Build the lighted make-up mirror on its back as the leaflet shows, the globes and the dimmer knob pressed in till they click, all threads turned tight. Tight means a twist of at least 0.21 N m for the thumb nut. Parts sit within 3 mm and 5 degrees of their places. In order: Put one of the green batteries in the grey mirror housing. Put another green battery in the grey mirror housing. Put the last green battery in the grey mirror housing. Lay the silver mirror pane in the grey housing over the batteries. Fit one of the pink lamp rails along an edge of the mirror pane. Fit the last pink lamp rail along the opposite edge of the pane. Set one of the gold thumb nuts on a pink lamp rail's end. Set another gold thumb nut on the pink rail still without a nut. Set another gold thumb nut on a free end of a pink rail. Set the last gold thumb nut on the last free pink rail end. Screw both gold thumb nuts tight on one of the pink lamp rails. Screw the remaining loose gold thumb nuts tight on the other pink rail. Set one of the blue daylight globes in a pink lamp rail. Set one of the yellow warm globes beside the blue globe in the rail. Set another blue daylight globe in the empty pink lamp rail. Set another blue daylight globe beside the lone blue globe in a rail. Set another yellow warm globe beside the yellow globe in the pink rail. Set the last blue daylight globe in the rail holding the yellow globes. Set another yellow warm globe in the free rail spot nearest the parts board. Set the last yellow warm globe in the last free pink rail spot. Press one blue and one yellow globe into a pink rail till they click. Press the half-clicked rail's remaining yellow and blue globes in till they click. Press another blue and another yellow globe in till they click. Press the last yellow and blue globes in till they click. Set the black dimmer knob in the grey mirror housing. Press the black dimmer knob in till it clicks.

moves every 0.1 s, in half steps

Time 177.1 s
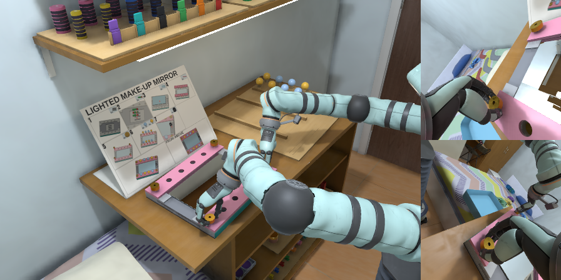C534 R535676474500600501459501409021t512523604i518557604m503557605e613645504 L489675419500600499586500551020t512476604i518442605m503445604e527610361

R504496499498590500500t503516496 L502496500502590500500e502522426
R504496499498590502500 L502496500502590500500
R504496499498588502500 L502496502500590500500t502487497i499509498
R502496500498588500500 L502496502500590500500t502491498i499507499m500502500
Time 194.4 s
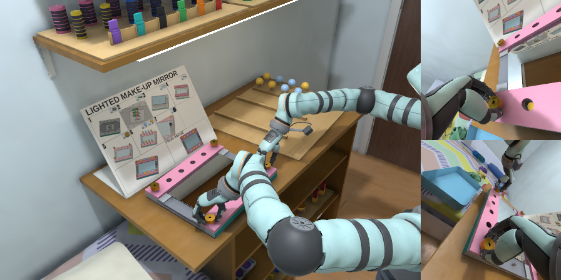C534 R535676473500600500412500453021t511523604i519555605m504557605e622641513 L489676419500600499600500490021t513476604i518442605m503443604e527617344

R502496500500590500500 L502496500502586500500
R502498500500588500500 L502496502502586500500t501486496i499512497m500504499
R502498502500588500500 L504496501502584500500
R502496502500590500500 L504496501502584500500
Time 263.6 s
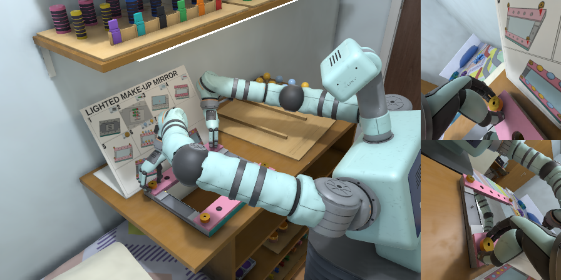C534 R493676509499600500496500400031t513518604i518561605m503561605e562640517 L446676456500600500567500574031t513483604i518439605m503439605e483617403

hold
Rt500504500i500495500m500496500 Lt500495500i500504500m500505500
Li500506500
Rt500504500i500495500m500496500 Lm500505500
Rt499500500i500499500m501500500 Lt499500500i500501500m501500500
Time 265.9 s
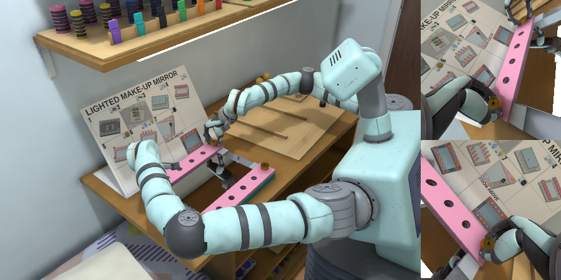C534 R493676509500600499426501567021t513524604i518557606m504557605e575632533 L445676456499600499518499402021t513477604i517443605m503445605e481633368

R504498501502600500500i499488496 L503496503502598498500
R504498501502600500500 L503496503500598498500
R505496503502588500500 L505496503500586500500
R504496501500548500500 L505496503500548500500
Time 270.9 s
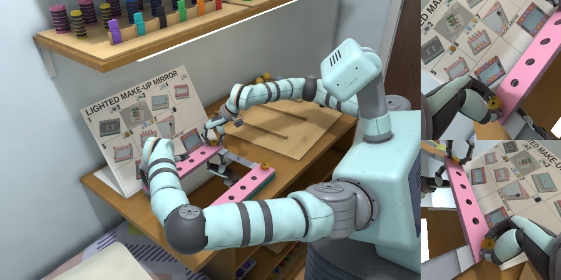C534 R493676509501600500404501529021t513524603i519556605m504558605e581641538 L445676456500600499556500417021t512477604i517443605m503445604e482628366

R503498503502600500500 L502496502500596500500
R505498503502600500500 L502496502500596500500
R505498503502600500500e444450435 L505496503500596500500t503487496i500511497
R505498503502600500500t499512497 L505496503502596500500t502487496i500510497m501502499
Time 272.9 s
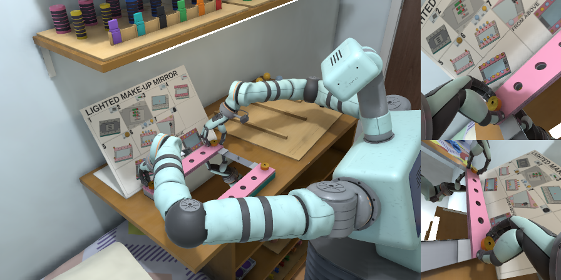C534 R494676509501600501401501484030t516518604i518561606m503561605e584645539 L446676456500600500585500447030t513482604i518439605m504441604e481625370

R502498502498388500500t499499500 L502496502500390500500
R502496500498388500500m501500500 L502496500498390500500m500499500e494478598
R502496500500390502500t498499500m500501500 L504496499496394501500
R504496499500400502500 L504494499496404501500
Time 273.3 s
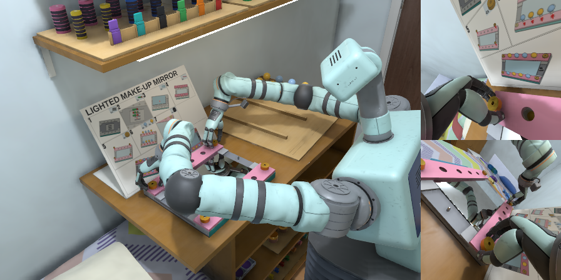C534 R494676509500600500447500415031t515518604i518562606m504561605e575647532 L446676456500600500597499526031t513483604i518439605m504439605e481621388

R504496499500410502500 L504494499498414500500m500499500
R503496497502428500500t499500501 L504494499498432500500
R505496497502462500500 L504494499498464500500
Rt499500500
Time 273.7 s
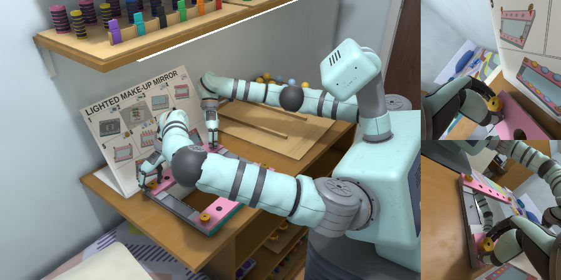C534 R493676509500600499495499400032t513517605i518562606m503561605e562640517 L446676456500600500573500568031t513483604i518439605m504438605e483617401

hold
hold
Rt500505500i500494499m500496500 Lt499496500i500504500m500504500
Rt500504500 Lt499495500i500505500
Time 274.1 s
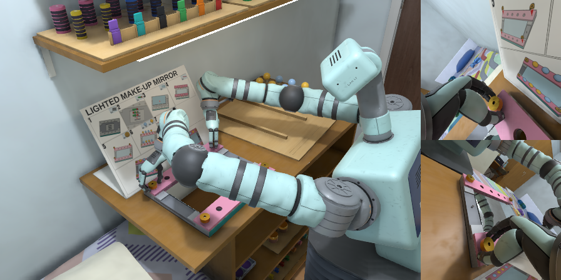C534 R493676510500600500496500400031t513518604i518561606m503561605e562640517 L446676456500600499573500569030t513482604i518439605m504439605e483617402

Rt500504500m500496500 Lm500505500
Rt500501500i500499500m500501500 Lt500499500i500501500m500499500
Rt500505499i500497500m501500500 Lt501495499i499503499m500500499
Rt500506499 Lt501490497i499507498m500501499
R506496499500514500500i499496499m500499500 L502496500500514500500t501487496i499509497m500504499
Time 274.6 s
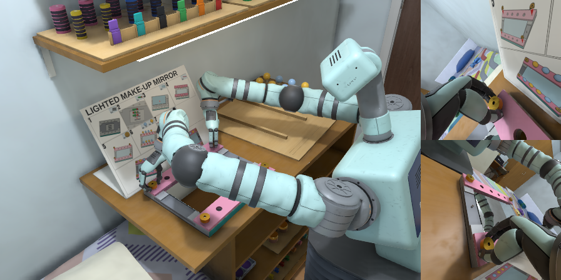C534 R493676510500600500496500400024t513522604i518558605m504559605e562640517 L446676456500600499573500569023t513478604i518442605m504442604e483617401

R505496497500548500500t500506499i499494499m500497500 L502498500500548500500
R505498497500576500500 L504496499502576500500t501487497i500510498m500503500
R506498499500590502500t501508498i500494498m500497499 L502496498502588500500t501486496i500511497m500503499
R504498499500596502500t502510498i500493498m500496499 L502496498500592500500i500512497
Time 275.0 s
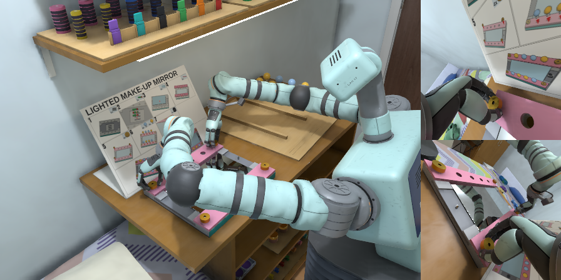C534 R494676509500600501447501415022t512522604i518556605m504558605e575647532 L446676456500600500597500525021t513477604i518442605m504444604e481621388

R502498500498596500500t502512497 L502496500500594500500t501486496m500504499
R502498500498596500500t503513497i499492498m500495499 L502498500502596500500
R502498500500596500500t503514496i499491497m500494498 L502498500502596500500e508516437
R502498500500596502500t503514496i499490497 L502496502502596500500
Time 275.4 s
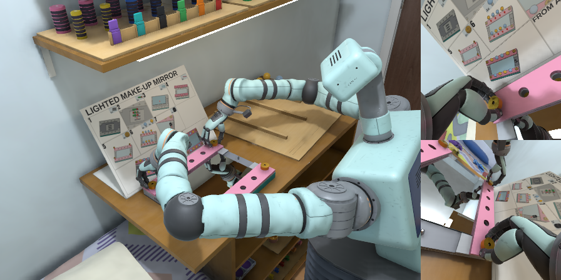C534 R493676509501600501404501473021t512523604i518556605m503558605e584644539 L446676456500600499589500454021t512477604i518443605m503444604e481626371

R502498502500596502500 L502496502502594500500
R502498502500596500500 L502498502500594500500
R502498502500596500500 L502496502500596500500
R503498503500596500500 L502496502500596500500
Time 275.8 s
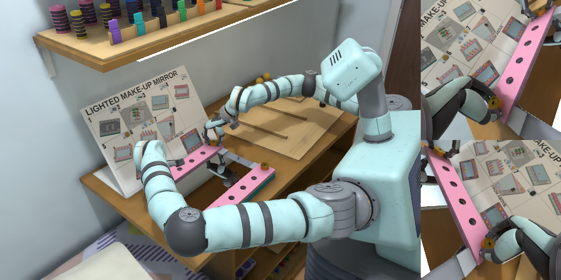C534 R493676509501600500410501544021t513524604i518556605m503558605e579636536 L445676456500600500535500406021t512477604i518443605m503445604e482630366

R503496503500598500500 L502496502500594500500
R504496501502598500500 L505496503500594500500
R505498503502596500500 L505496503500596500500
R505496503502586500500 L507496503502588500500
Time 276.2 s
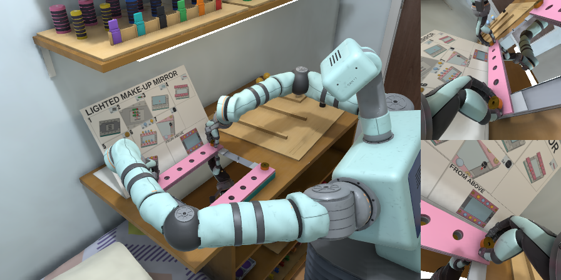C534 R493676509500600499464501593020t515524604i518556605m503557605e568627524 L445676456500600500464500407020t512477604i518443605m503445604e479637378

R504496501502552500500t499514496 L507496503500552502500
R504496501
hold
hold
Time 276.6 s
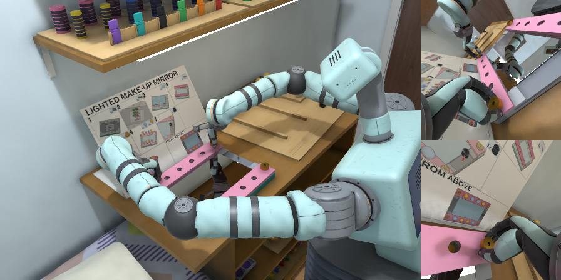C534 R493676509500600500486500599021t514523604i518556605m503556605e564625518 L445676456500600501444501417020t512477604i518443605m503445604e479638385

R506496501500496500500t499510497i499493498m500497499 L506496501500496500500t501489497i500508498m500502499
R506496501500486500500t500503500i500498500m500499500 L506496501498486500500t500497500i500502500m500501500
R506496501498452500500t500499500i500501500m500501500 L506496501498454500500t500501500i500499500m500499500e502490463
R506498499498418500500t500499500i500501500m500502500 L504496499498420500500t500501500i500498500m500498500
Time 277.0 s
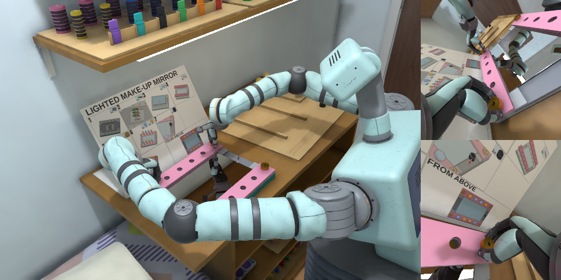C534 R493676509501600500470500595023t515522605i518557605m503557605e567626523 L445676457500600500459500409022t511479604i518443605m503445604e479637380

R506498499500400500500t499498500i500502500m500502500 L503496497500402500500t501501500i500497500m500497500
R504496499500392500500t499498500i500501500m500503500 L503496497500396502500t501501500i500497500m500497500
R503496497498392500500t500497500i500502500 L504496499500396502500t501502500m500497500
R504496499498392502500 L504496501502396500500
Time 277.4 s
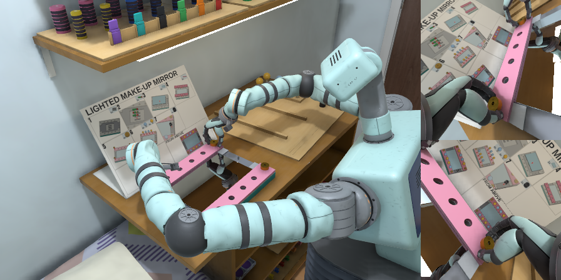C534 R493676509502600500416501554027t514520605i518560605m503560605e579637536 L445676456499600499525499403027t512480604i518440605m503442604e482629367

R502496502498392502500 L504496499502396500500t501502500m500498501
R502496502498392502500t500499500i500500499 L502496500500394500500m500498501
R502496502498392502500i500499500 L500496500500394502500
R503496503498392500500t499499500 L500496500498394502500t500501500e489484576
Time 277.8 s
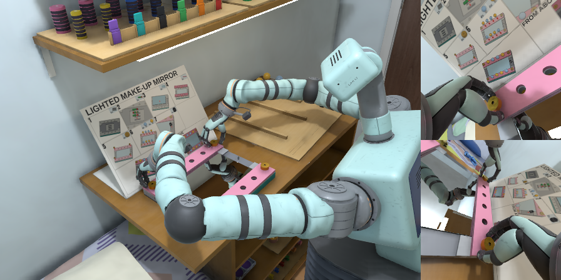C534 R494676509501600501406501465030t514518604i518561605m503561605e583646539 L446676456500600500592500460030t513482604i518439605m503439605e481625372

R502496502500392500500i499500500m500501500 L502496500498394500500m500499500
R502496500500392502500i500501500 L502496502498394500500i500499500
R504496499498394502500t499499500 L504496499498396500500e506474605
R504496499500402500500i500501500 L504494499498402500500
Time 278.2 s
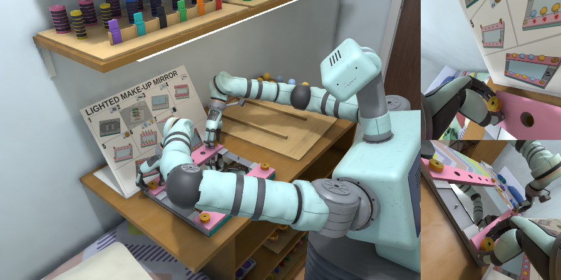C534 R494676509500600500462500407031t514518604i518561605m503562605e571646529 L446676456501600501592499538031t513483604i518439605m503439605e481619391

R503496497500438500500 L504494499498438500500
R505496497502478500500 L504494499498478500500
hold
R506496499502500502500
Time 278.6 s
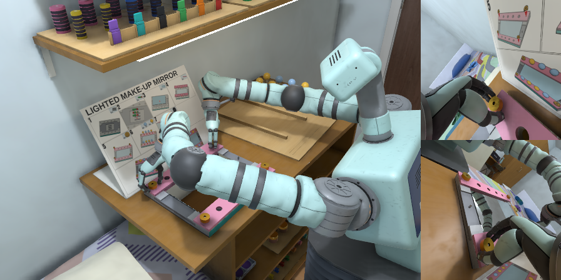C534 R494676509500600500489500401032t513517604i518562605m503562605e564642520 L446676456500600500578500562032t513483604i518438605m503439605e483617399

hold
hold
hold
hold
Rt500505500i500496500m500495500 Lt500495500i500505500m500505500
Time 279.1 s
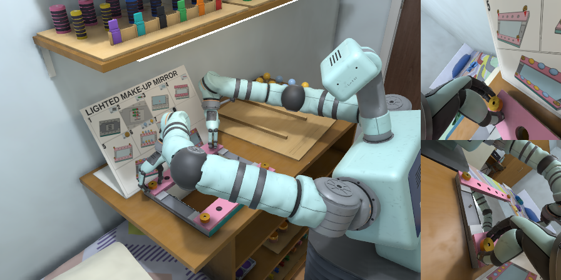C534 R493676509500600500489500401032t513517604i518562605m503562605e564642520 L446676456500600500578500562032t513483604i518438605m503439605e483617399

hold
Ri500496500 Lm500505500
Rt500501500i500499500m501500500 Lt500499500i500501500m500500499
Rt500506498i500497499m500499499 Lt501495499i499503499m500500499
Rt501512497i500493498m500497499 Lt501494499i499504499
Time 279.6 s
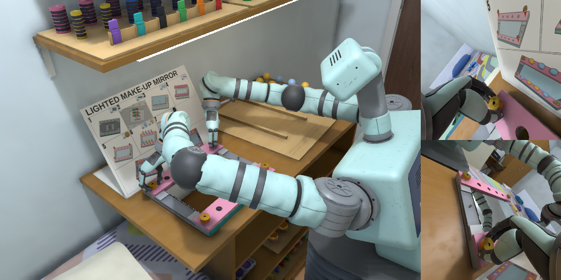C534 R493676509500600500489500401024t513521604i518558605m503558605e564642520 L446676456500600500578500562024t513479604i518442605m503443605e483617399

R506496499500520500500t500508498i500496499m500498499 L502498500500518500500m500501500
R504496499500558500500t500508498i500496499 L502498500500556500500t500494499i500505499m500502500
R503496497500588500500t500509498i499495499m500498499 L502496500500584500500t500493498i500506499
R503496497500598500500t501510498i499494499m500496499 L502496500500592500500t500491498i500507499m500503500
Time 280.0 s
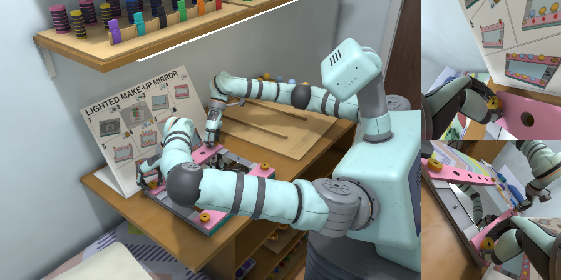C534 R494676509501600501444502417022t512523604i518557605m503558605e574646531 L446676456500600499598500520022t513477604i518442605m503443605e481620389

R503496497498598502500t502512497i499493498 L502496500502592500500t500490497i500508498m500503499
R502496500498598502500t502513497i500492498m500495499 L502496500502594500500t500489497i500509498m500504499
R502496500498598500500 L502496500500594500500t500487496i500510497
R502498500498598500500t502514496i500491498m501493498 L502496500500594500500t501486496i500511497m501504498
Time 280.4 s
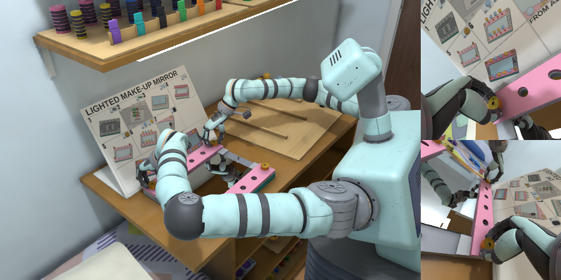C534 R493676509501600501402501478021t512524604i518556605m503558605e584644540 L446676456500600499587499451021t513477604i518443605m503444605e481625373

R502498500500598500500 L502496500502594500500t501485496m501505498
R502498502500598500500t503514496 L502496500502594500500i499511497
R502498502500600500500 L502496502502594500500
R502496502500600500500 L502496502500594500500
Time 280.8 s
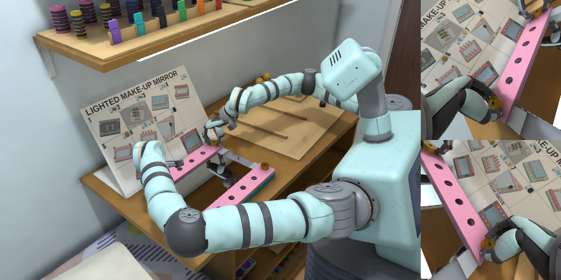C534 R493676509501600500414501551021t512524604i519556605m504558605e579635537 L445676456500600500533500406021t513477604i518443605m504445604e482629366

R502498502500598500500 L502496502500594500500
R503498503502598500500 L503496503500594500500
R503496503502580500500t505514496i498490497 L505496503502576500500e487524558
R504496501502542500500 L505496503502540500500
